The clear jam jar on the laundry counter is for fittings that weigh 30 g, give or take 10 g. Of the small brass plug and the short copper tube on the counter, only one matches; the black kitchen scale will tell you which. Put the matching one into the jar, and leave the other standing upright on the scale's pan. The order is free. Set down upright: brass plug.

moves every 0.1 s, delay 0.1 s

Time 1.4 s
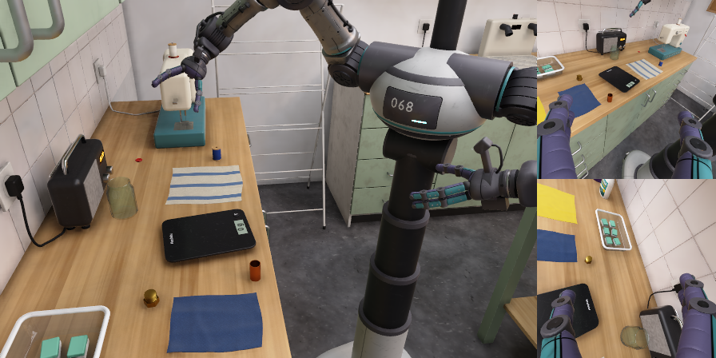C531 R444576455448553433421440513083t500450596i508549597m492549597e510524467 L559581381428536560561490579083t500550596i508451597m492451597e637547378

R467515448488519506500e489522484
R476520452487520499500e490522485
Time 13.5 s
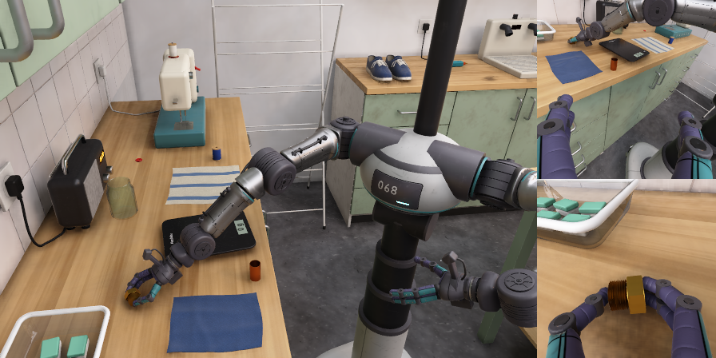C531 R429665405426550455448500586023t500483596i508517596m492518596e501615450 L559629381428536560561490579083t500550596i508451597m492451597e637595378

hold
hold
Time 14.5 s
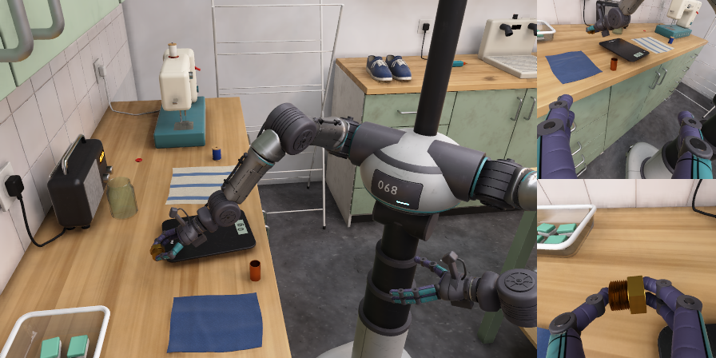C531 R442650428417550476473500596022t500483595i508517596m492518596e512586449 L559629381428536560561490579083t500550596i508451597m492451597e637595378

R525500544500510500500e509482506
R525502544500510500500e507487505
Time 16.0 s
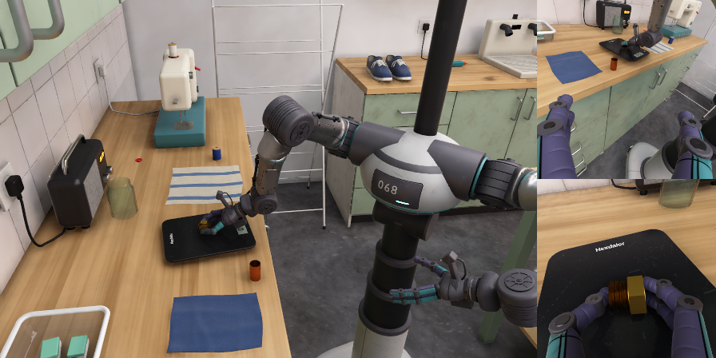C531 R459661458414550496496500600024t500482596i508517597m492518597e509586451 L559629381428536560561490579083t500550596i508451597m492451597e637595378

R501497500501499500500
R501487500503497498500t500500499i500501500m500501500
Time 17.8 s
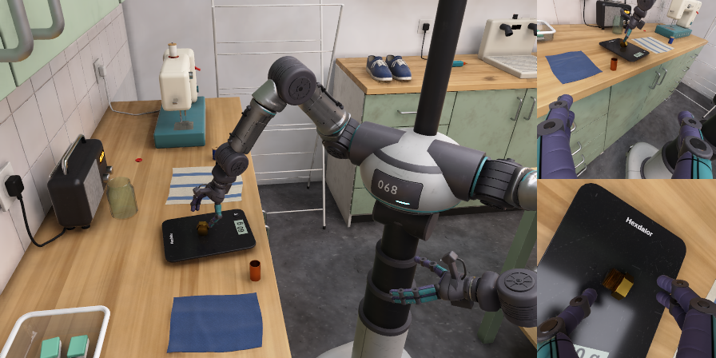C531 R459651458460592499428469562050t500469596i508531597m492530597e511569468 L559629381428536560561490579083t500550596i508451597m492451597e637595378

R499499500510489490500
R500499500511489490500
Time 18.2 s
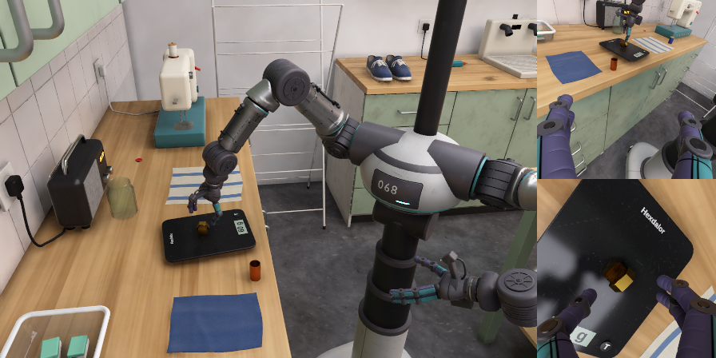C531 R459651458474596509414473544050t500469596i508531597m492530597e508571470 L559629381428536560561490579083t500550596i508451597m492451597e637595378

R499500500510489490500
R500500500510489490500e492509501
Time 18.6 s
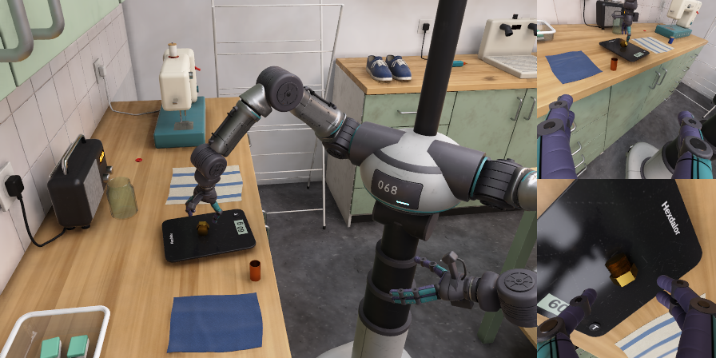C531 R459651458486597521405481525050t500469596i508531597m492530597e504576469 L559629381428536560561490579083t500550596i508451597m492451597e637595378

R499500500510488490500
R500500500510488490500
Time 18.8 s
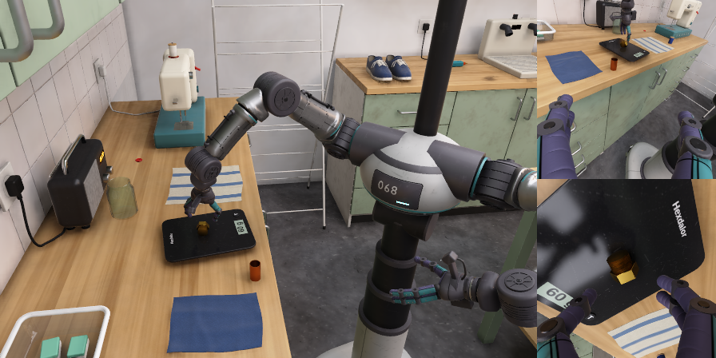C531 R459651458492596528402487514050t500469596i508531597m492530597e502578468 L559629381428536560561490579083t500550596i508451597m492451597e637595378

R500500499510489491500
R500500499509491492500
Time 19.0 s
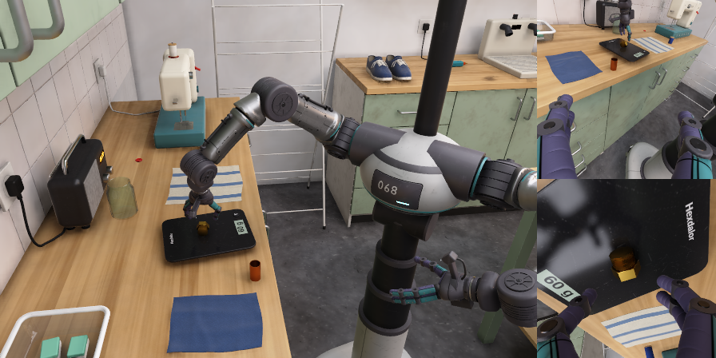C531 R459651458496594535400494505050t500469596i508531597m492530597e501581466 L559629381428536560561490579083t500550596i508451597m492451597e637595378

R500500500507493493500
R500500500504496496500
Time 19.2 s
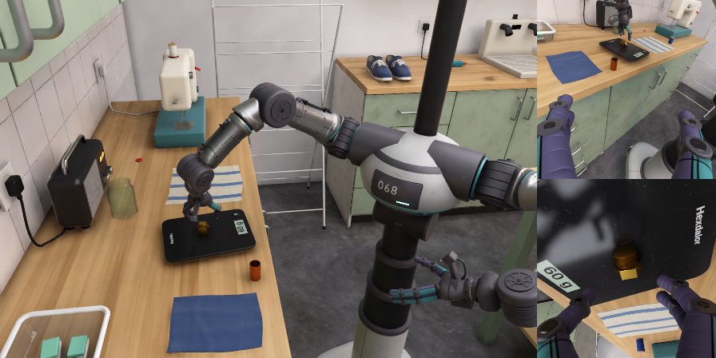C531 R459651458499592540400499499050t500469596i508531597m492530597e501583465 L559629381428536560561490579083t500550596i508451597m492451597e637595378

hold
hold
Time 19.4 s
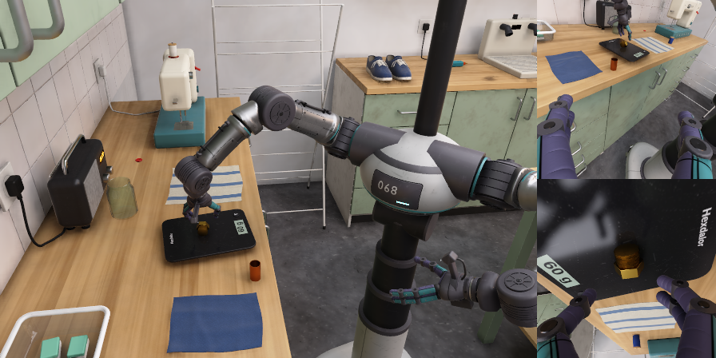C531 R459651458499591541400500498050t500469596i508531597m492530597e500584465 L559629381428536560561490579083t500550596i508451597m492451597e637595378

R499510499500498500500t500502500i500498500m500498500
R499520498500496500500t500504500i500497500m500497500
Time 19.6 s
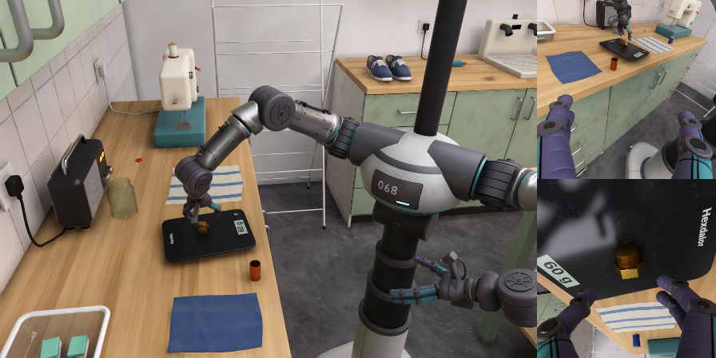C531 R459653458499591541400500497050t500469596i508530597m492530597e500585464 L559629381428536560561490579083t500550596i508451597m492451597e637595378

R499521497500496500500t500511500i500492500m500492500
R500517497500496500500t500502500i500498500m500499500
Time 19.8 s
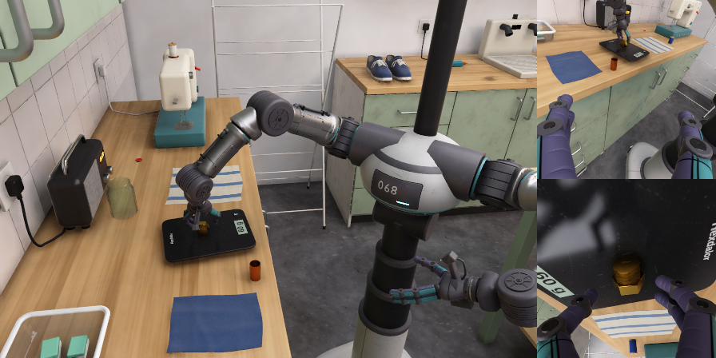C531 R458658457498591541400500494043t500473596i508528597m492527597e499587463 L559629381428536560561490579083t500550596i508451597m492451597e637595378

R500509499t500498500i500501500
R500503500
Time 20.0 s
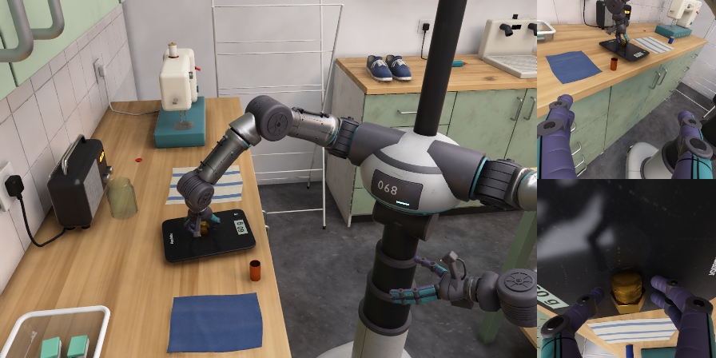C531 R458660457497591541400500492041t500474596i508527597m492527597e499589462 L559629381428536560561490579083t500550596i508451597m492451597e637595378

hold
hold
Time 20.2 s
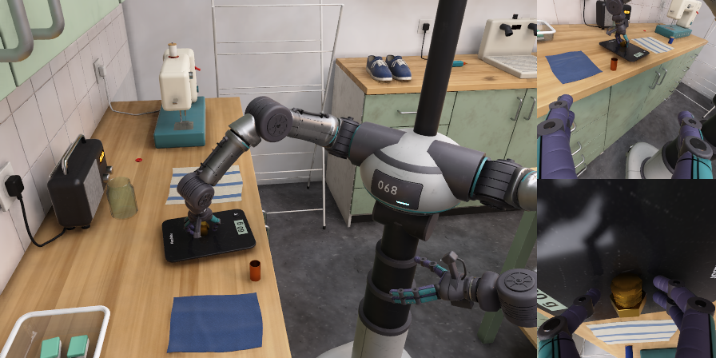C531 R458660457497591541400500492045t500472596i508528597m492528597e499589462 L559629381428536560561490579083t500550596i508451597m492451597e637595378

Rt500502500i500498500m500498500
Rt500506500i500494500m500495500
Rt500509500i500491500m500491500
Rt500511500i500489500m500489500
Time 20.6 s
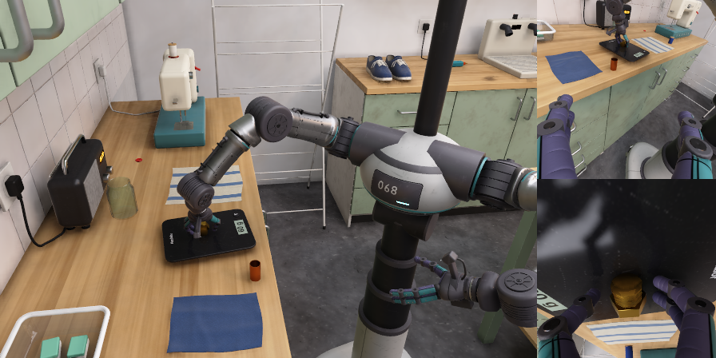C531 R458660457497591541400500492039t500475596i508525597m492525597e499589462 L559629381428536560561490579083t500550596i508451597m492451597e637595378

Ri500491500
Rt500506499i500496499m500495499
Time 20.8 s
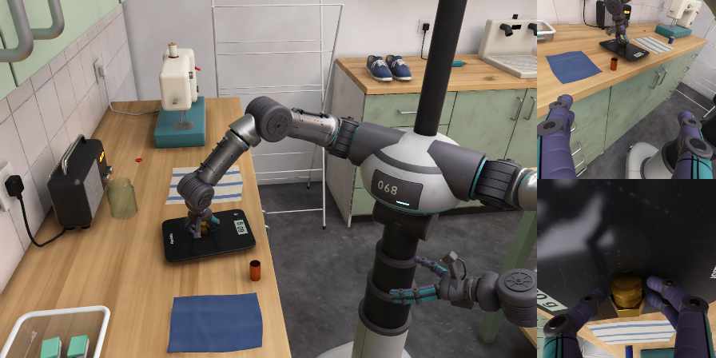C531 R458660457497591541400500492027t500481596i508519597m492520597e499589462 L559629381428536560561490579083t500550596i508451597m492451597e637595378

Rt500510497i500494498m500492498
Rt500513495i500492497m500489496
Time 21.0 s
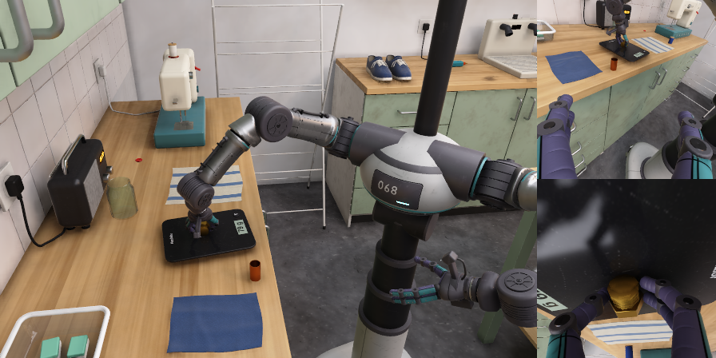C531 R458660457497591541400500492023t500482596i508516596m492519597e499589462 L559629381428536560561490579083t500550596i508451597m492451597e637595378

hold
Rt500514495i500490497m500485495
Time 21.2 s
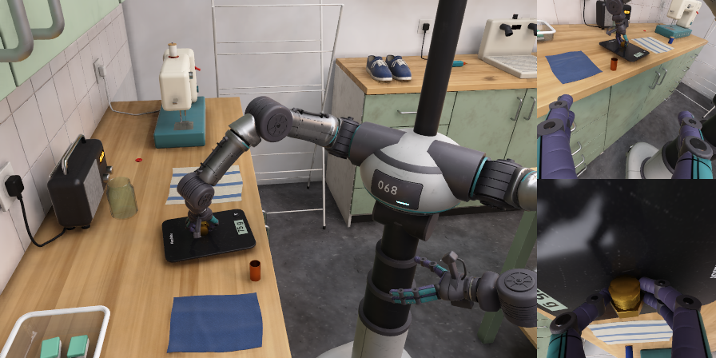C531 R458660457497591541400500492021t500484595i508515596m492518597e499589462 L559629381428536560561490579083t500550596i508451597m492451597e637595378

hold
hold
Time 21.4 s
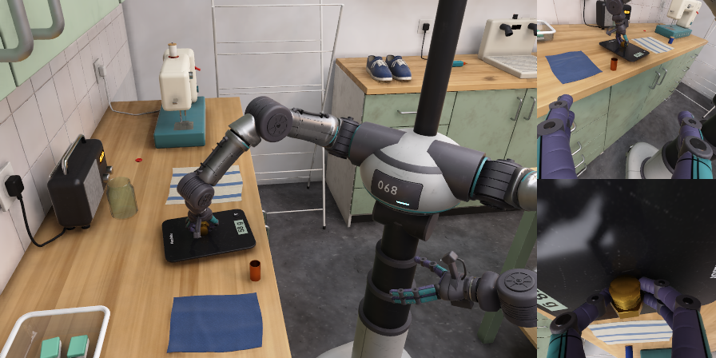C531 R458660457497591541400500492020t500485595i508515596m492518597e499589462 L559629381428536560561490579083t500550596i508451597m492451597e637595378

R500496500496503503500m500486496
R500492501492505505500
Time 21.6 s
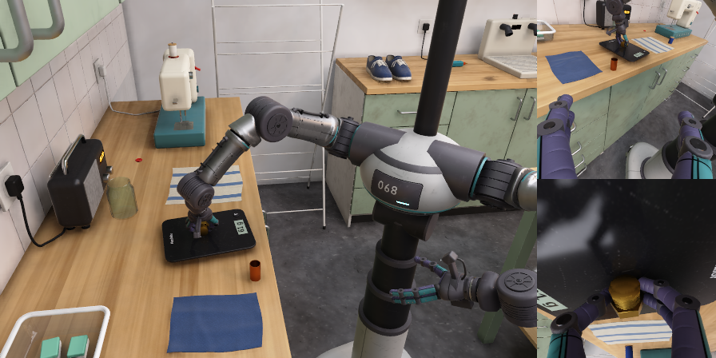C531 R458660457496592540400499492020t500485595i508514596m492518597e499588463 L559629381428536560561490579083t500550596i508451597m492451597e637595378

R501490501490507506500
R501490501488509508500
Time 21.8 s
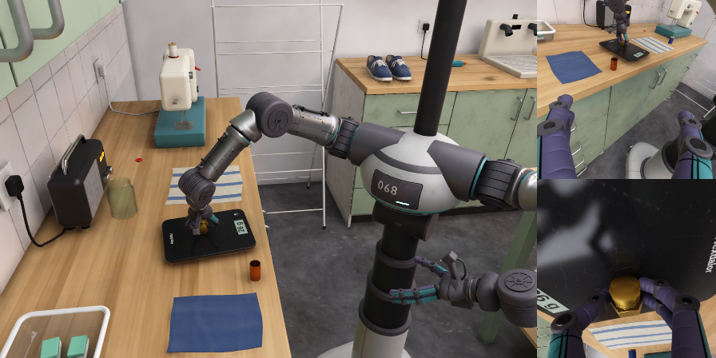C531 R458658457494594534400495497020t500484595i508514596m492517597e500584465 L559629381428536560561490579083t500550596i508451597m492451597e637595378

R500492501488509508500t500515494i500490497
R500493501488509508500t500517493i500488496m500485495
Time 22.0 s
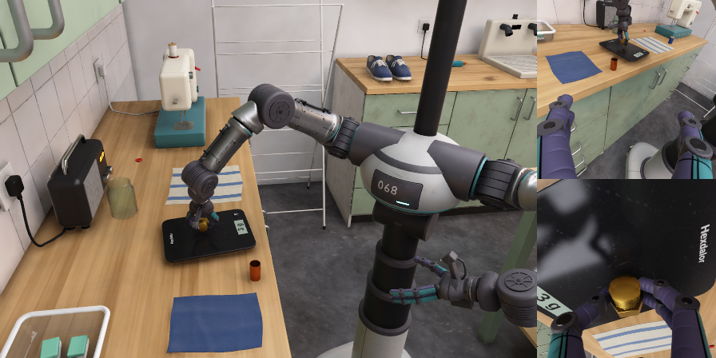C531 R458656457490596525401488505020t500484595i508514596m492517597e501580468 L559629381428536560561490579083t500550596i508451597m492451597e637595378

R500494501487509508500t500518491i500487495m500483494
R501495501487509508500t500518492
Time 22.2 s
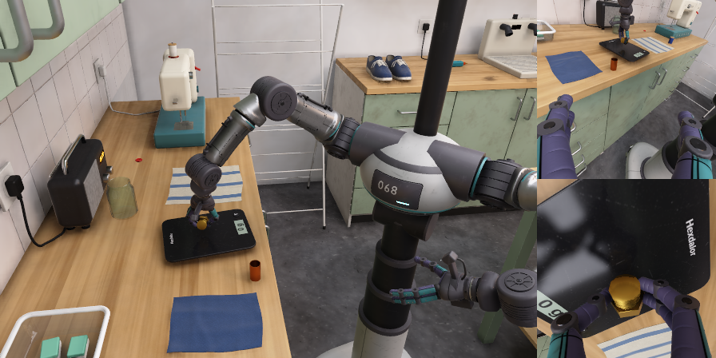C531 R458655457486598517402483513020t500485595i508514596m492517597e502577471 L559629381428536560561490579083t500550596i508451597m492451597e637595378

R500496502488509509500
R500496502488509509500
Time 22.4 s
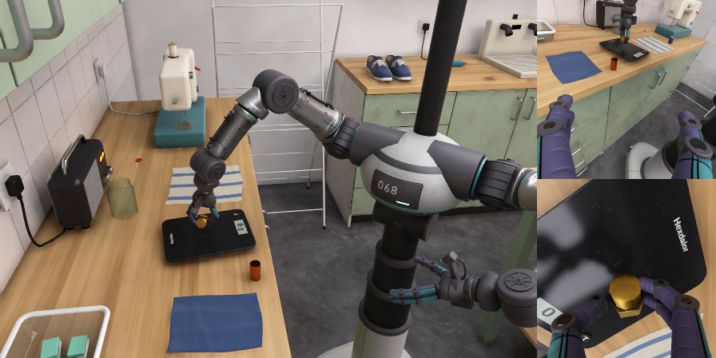C531 R458654457480598508405479522019t500485595i508514596m492517597e504574473 L559629381428536560561490579083t500550596i508451597m492451597e637595378

R500497501487509508500
R500497501487509508500
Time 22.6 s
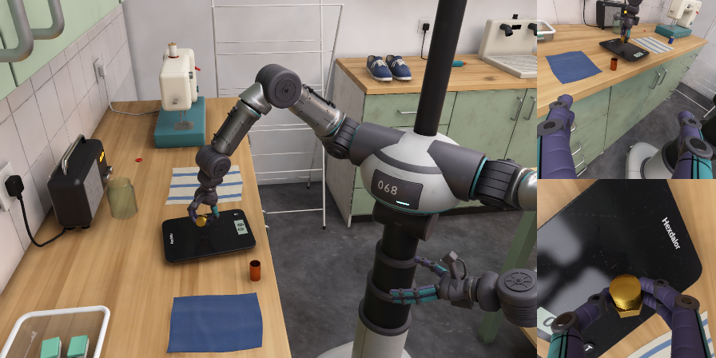C531 R458653457474597501408475531019t500485595i508514596m492517597e505572475 L559629381428536560561490579083t500550596i508451597m492451597e637595378

R501498501488509508500
R501499501488509508500
